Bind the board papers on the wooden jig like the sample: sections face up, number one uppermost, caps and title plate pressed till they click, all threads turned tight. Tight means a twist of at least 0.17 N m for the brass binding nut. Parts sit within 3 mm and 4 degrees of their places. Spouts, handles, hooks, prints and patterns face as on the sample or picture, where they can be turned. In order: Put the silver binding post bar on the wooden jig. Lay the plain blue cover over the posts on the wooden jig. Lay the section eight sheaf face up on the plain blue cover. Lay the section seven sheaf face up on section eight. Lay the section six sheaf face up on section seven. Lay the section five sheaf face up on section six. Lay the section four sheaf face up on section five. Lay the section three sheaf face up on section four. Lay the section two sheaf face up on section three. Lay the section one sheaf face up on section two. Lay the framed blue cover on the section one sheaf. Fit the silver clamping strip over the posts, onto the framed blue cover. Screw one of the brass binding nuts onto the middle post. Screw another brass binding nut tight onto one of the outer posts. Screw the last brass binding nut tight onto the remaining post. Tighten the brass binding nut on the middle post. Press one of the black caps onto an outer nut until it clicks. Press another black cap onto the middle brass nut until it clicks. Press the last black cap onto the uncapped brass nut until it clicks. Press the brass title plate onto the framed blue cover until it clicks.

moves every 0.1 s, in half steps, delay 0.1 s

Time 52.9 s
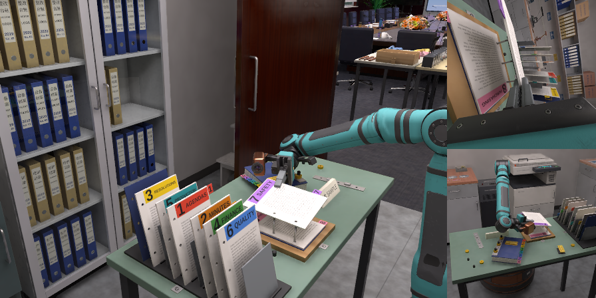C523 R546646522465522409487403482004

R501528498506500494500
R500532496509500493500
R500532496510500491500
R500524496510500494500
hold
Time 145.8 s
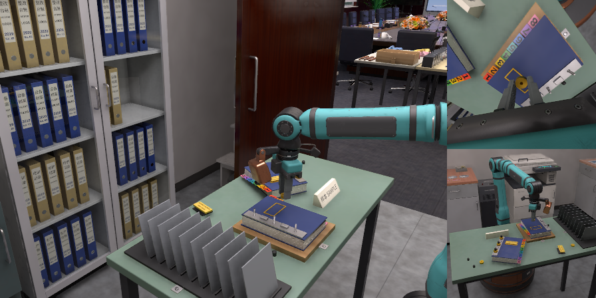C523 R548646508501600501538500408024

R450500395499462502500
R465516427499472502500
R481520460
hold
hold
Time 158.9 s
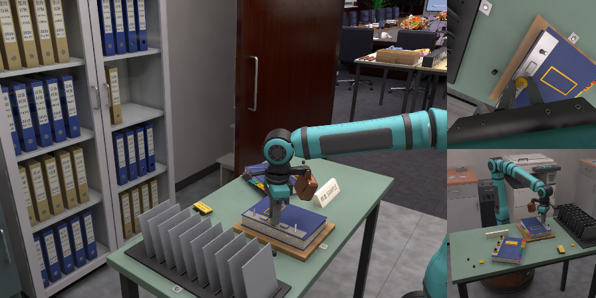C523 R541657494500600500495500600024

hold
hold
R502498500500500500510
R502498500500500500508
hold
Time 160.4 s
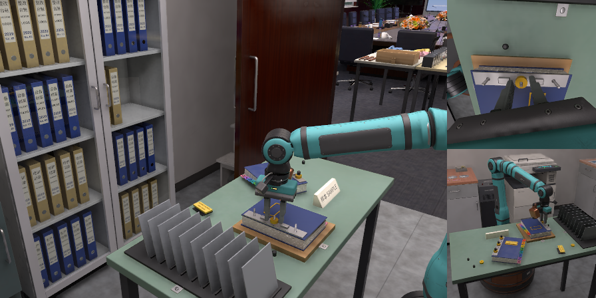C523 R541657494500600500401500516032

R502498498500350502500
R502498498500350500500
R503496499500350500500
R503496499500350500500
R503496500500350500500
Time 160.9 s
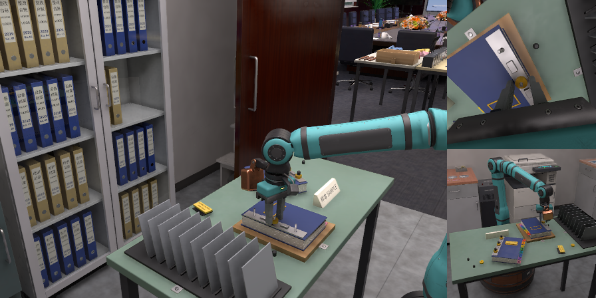C523 R541657494500600500435500424032

R503498501500350500500
R502498499498350501500
R502498500498350500500
R502498500498350500500
R502498500500350502500
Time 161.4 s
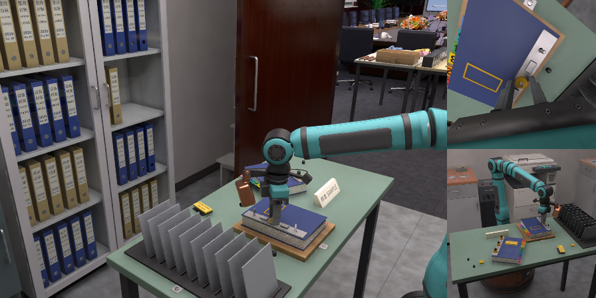C523 R541657494500600500532500405032

R503498499499350502500
R503498500500350500500
R501498499500350500500
R502498499500350500500
R502496499500350500500
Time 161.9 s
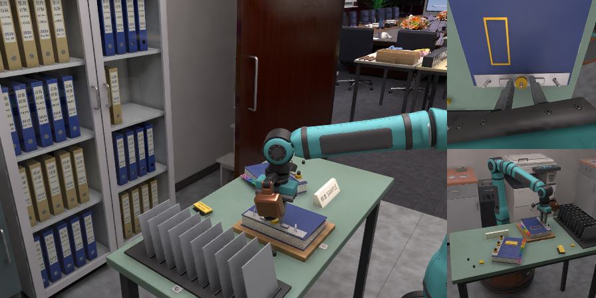C523 R541657494500600500598500478032

R502496500500350500500
R502496500500350500500
R502498501500350500500
R503498499500378500500
R501498498500424500500
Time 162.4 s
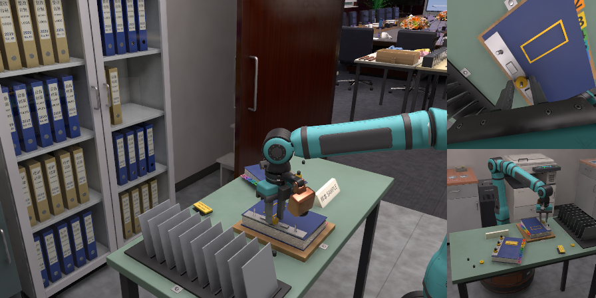C523 R541657494500600500569500572032

hold
R502498499500490500468
hold
hold
hold
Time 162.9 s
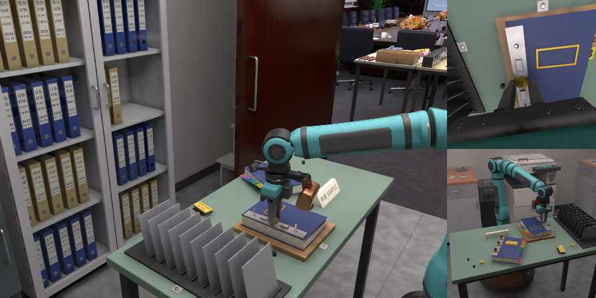C523 R541657494500600499550500586024

hold
R502498499502528499500
R502498499502572499500
R502498499502614499500
R503498500500638500500
R503498500500648500500
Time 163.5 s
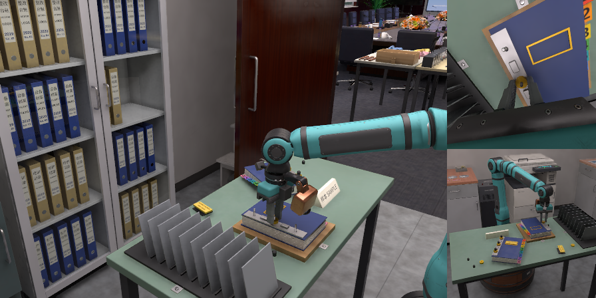C523 R541657494500600500585500553024

R503498499500650500500
R503498499500650500500
R502498498500650500500
R502498500500650500500
R502498499500650500500
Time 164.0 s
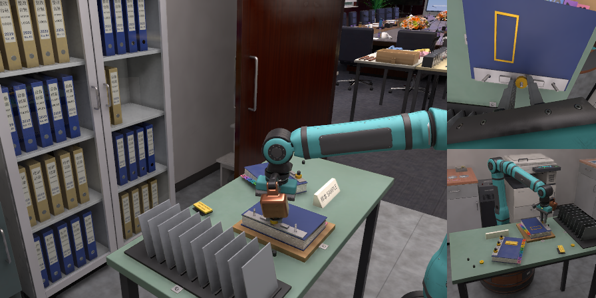C523 R541657494500600500589500455024

R502498499500650500500
R502498499500650500500
R501498498500650500500
R501498498500650500500
R502498499500650500500
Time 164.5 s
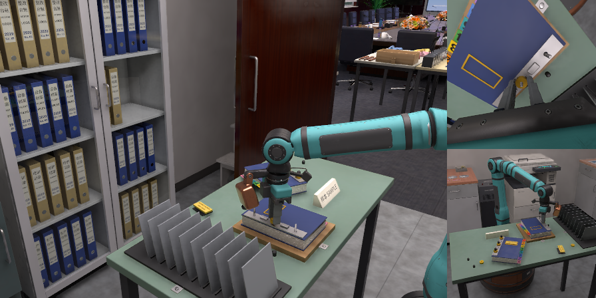C523 R541657494500600500508500400024

R502498500500650500500
R502498500500650500500
R502498499500650500500
R502498499500650500500
R501498499500650500500
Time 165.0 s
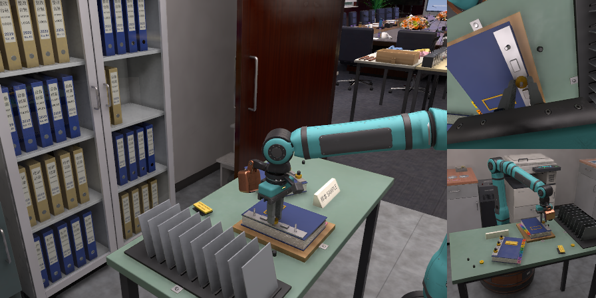C523 R541657494500600500418500442024

R503498500500650500500
R502498501500650500500
R502498500500650500500
R502498500500650498500
R502498500502650498500
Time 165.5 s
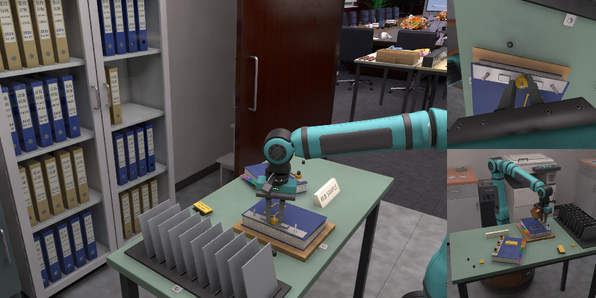C523 R541657494500600500408500540024

R502498499502650499500
R502498499500650500500
R503498500500650500500
R503498499500622500500
R503498499500578500500
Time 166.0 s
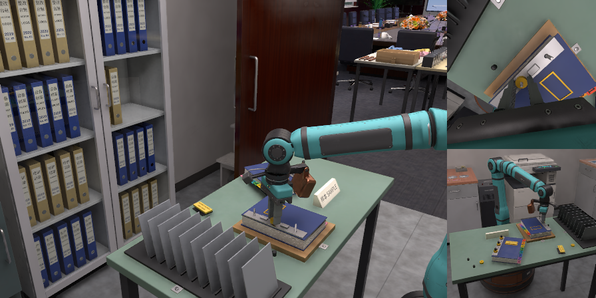C523 R541657494500600500485500599024

hold
hold
hold
hold
R502498500500500500510
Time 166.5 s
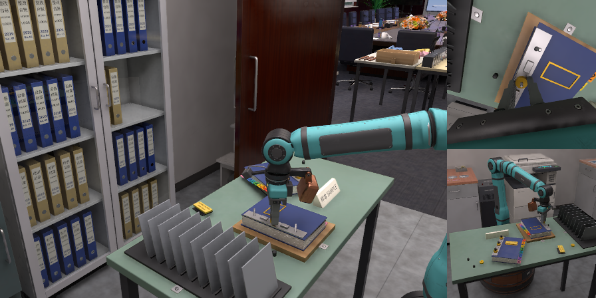C523 R541657494500600500500500600024

R502498500500500500508
hold
hold
R502498500500490500500
R502498500500450500500
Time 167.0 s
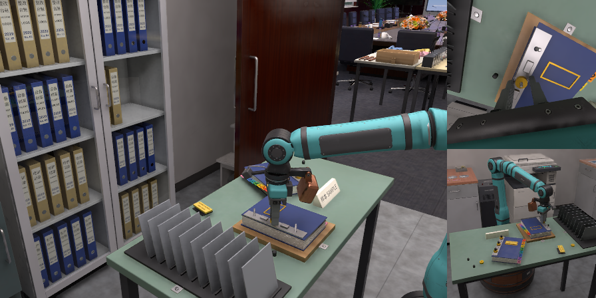C523 R541657494500600500500500600032

R502498498500406500500
R502498498500370500500
R502498498500356500500
R503498499500352500500
R503498499500350500500
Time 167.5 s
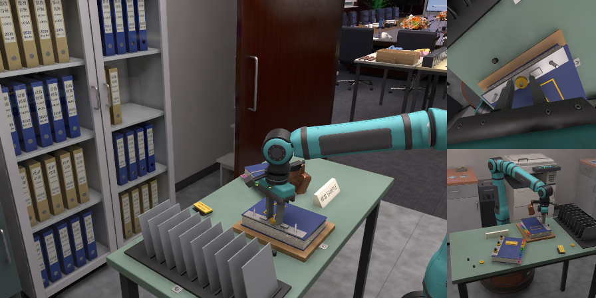C523 R541657494500600500429500571032

R501498499500350500500
R502498499500350500500
R502498499501350502500
R502498500500350502500
R502498500500350502500
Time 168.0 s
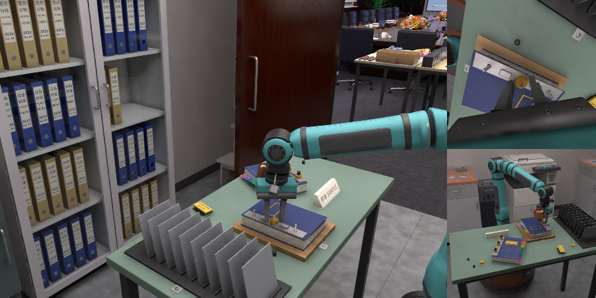C523 R541657494500600500403500476032

R502496499500350500500
R503496499500350500500
R503498500500350500500
R503498500500350500500
R502498499500350500500
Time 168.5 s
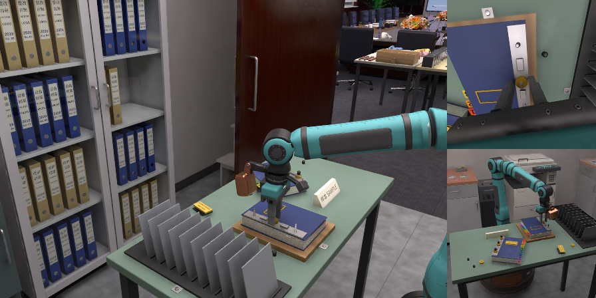C523 R541657494500600500471500404032

R502498499500350500500
R502498500498350500500
R502498500498350500500
R503498499498350499500
R501496498500350500500
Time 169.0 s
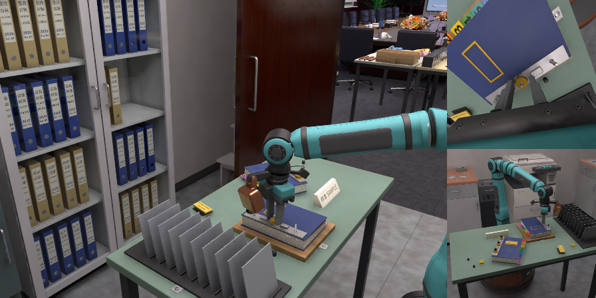C523 R541657494500600500567500426032

R501496499500350500500
R502496499500350500500
R502498499500350500500
R502498500500350500500
R502498500500350500500
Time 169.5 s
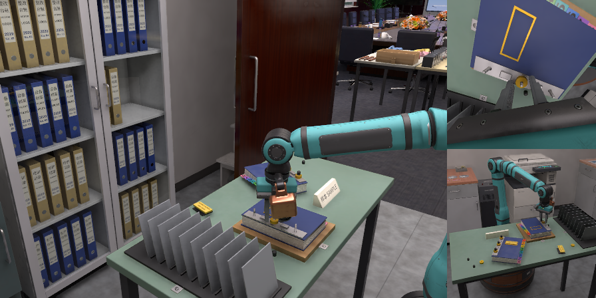C523 R541657494500600500598500519032

R502498500500350500500
R503498499500360500500
R503498499500400500500
hold
hold
